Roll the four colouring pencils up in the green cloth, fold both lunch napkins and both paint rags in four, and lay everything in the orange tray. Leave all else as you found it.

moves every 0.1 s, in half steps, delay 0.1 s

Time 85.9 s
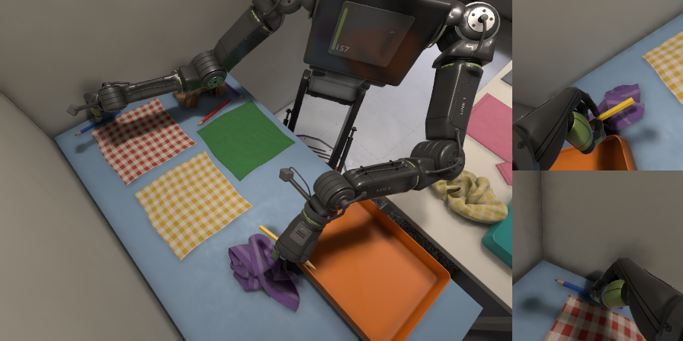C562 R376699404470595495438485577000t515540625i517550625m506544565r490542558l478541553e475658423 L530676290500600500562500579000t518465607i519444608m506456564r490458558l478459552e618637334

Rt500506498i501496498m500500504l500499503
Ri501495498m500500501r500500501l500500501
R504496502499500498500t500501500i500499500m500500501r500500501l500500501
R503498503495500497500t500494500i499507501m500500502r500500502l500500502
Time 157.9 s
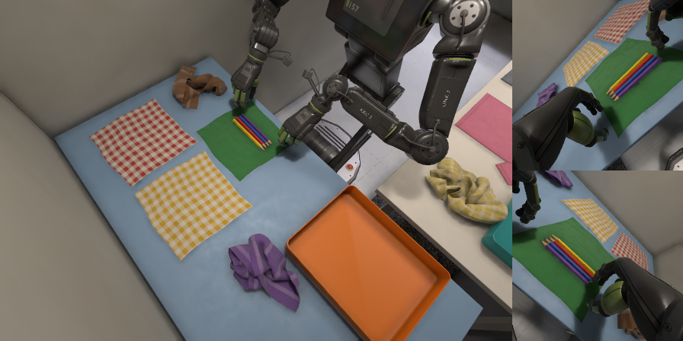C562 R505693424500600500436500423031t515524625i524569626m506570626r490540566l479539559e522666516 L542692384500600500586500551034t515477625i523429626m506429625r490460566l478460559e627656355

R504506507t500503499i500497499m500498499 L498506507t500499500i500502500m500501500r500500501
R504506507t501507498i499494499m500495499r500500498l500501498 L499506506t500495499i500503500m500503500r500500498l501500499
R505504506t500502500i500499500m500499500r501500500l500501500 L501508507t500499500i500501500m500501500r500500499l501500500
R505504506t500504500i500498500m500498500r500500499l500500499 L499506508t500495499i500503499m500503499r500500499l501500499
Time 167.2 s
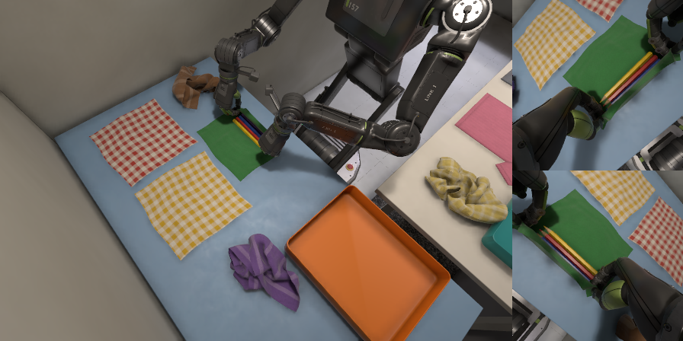C562 R497698419537587532446549431000t516545621i523558624m506555624r490543556l478542551e521668486 L529697380537587532576451542000t516455621i523443624m507445624r490457556l478458551e606651358

R486502486511500486500 L486502489511500486500
R484502487511500488500 L484502487510500487500
R488502489510500490500 L488502489510500490500
R494500492506500492500 L492500491508500494500
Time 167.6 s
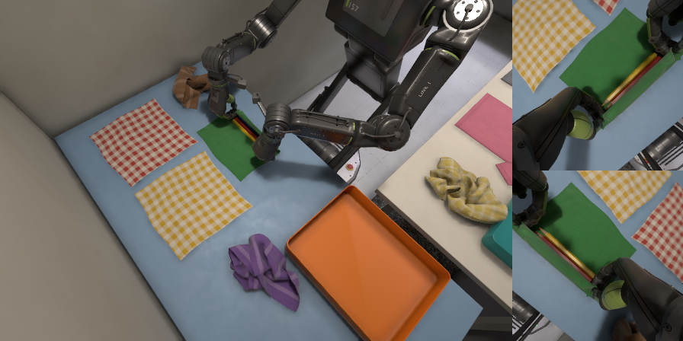C562 R493698416547579540452561436000t516545621i523558624m506555624r490543556l478542551e517663478 L526697377547579540570439538000t516455621i523443624m507445624r490457556l478458551e598648360

R497498497
L500498500
hold
hold
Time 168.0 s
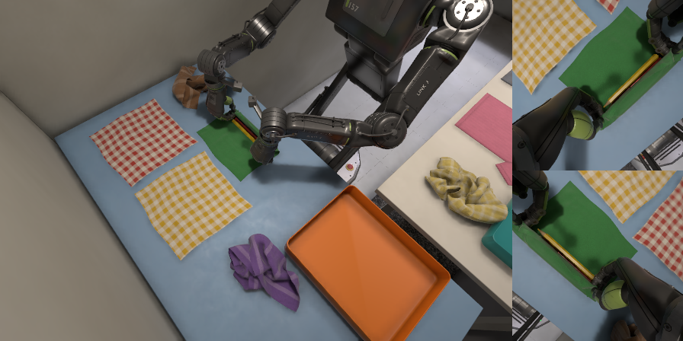C562 R493698415549577541454563438000t516545621i523558624m506555624r490543556l478542551e516661475 L525697376548577542569437536000t516455621i523443624m507445624r490457556l478458551e596646361

hold
hold
hold
hold
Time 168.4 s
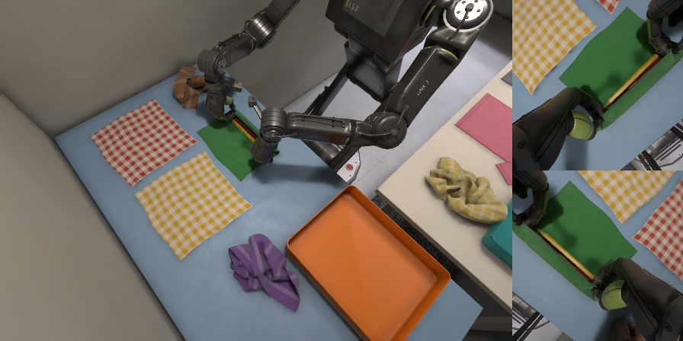C562 R493698415549577541454563438000t516545621i523558624m506555624r490543556l478542551e516661475 L525697376548577542569437536000t516455621i523443624m507445624r490457556l478458551e596646361

hold
hold
hold
hold
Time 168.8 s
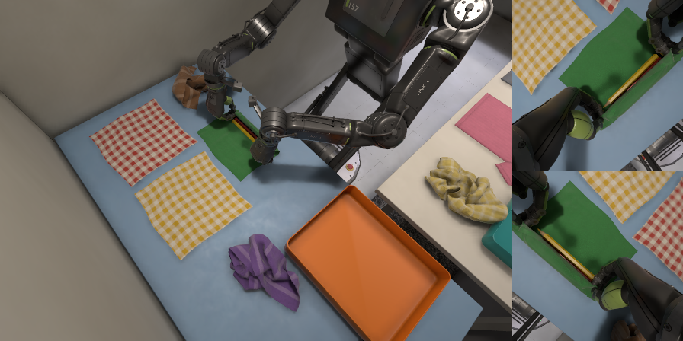C562 R493698415549577541454563438000t516545621i523558624m506555624r490543556l478542551e516661475 L525697376548577542569437536000t516455621i523443624m507445624r490457556l478458551e596646361

R495498497502500499500 L497498497500500497500
R489500493503500497500e484482487 L492498491502500496500
R487500490503500497500e481478487 L490500488503500497500
R487500490502500496500e483480486 L490502490503500497500
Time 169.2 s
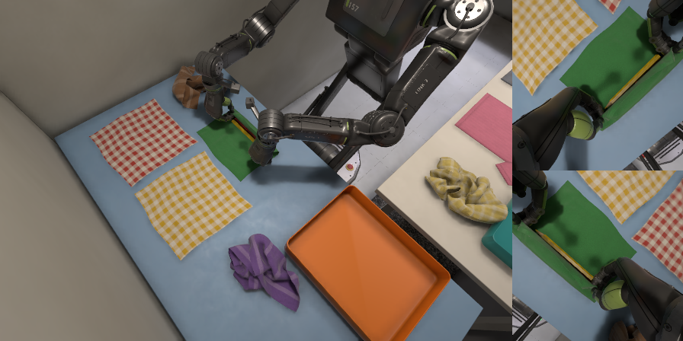C562 R491699414550576543455565439000t516545621i523558624m506555624r490543556l478542551e515659474 L524697375550576543568435535000t516455621i523443624m507445624r490457556l478458551e594645362

R488500492e489484486 L490502490
R489502493e491486486 L491502489
R491504492e493486488 L492502491500500500500
R492504491e491486489 L492504491
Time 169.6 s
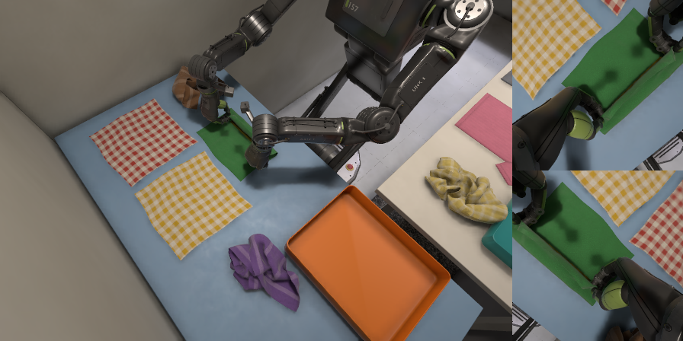C562 R488700412551574543456566439000t516545621i523558624m506555624r490543556l478542551e512656471 L521698372551574543567434535000t516455621i523443624m507445624r490457556l478458551e590644363

R496502495 L495502494
hold
hold
hold
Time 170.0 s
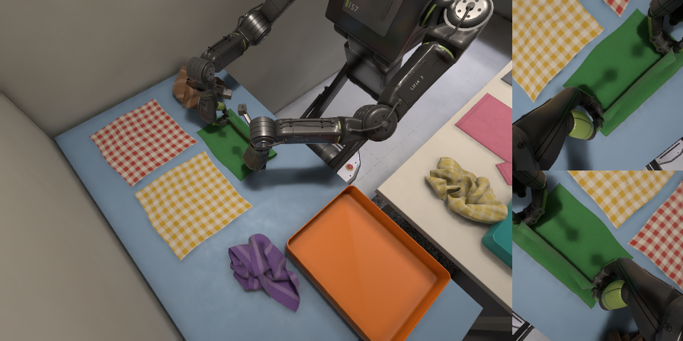C562 R487700411551574543456566439000t516545621i523558624m506555624r490543556l478542551e511654470 L520699371551574544567434534000t516455621i523443624m507445624r490457556l478458551e588642364

R501494502 L503496500t501493498m499504498
R500492500t500501499i500498499m500501499r500499502l500500501 L502492499t500499499i500501499m499500499r500501502l500501501
R499488498t499489503i500506501m500508501r500498506l500499503 L499490498t499511502i501494500m500492501r500501503l501503503
R499488498t499480503i501511501m500513502l501497506 L499490498t499519503i501489501m500486502r500502508l501502505
